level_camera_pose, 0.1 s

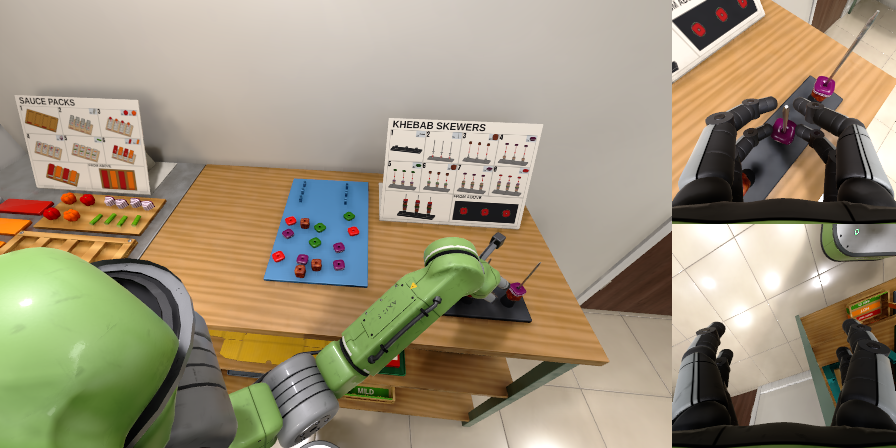R 545 743 6, 0 100 0, -88 0 48, 126, tips 18 -74 147, 18 74 147, -18 74 147, -18 -74 147. L 323 543 363, 58 71 41, 58 0 -82, 16, tips 18 17 145, 18 -15 144, -18 -21 146, -18 21 146. Base. Head 29 46. Camera 1502, 0 72 70, 100 0 0
R636686252500600500412500548126t500500500i500500500m500500500r500500500 L581636341558571541558500418016t500500500i500500500m500500500r500500500 B500500500 E500500

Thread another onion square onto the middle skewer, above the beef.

L581637341558571541558500418016m500506498r500493498 E499500
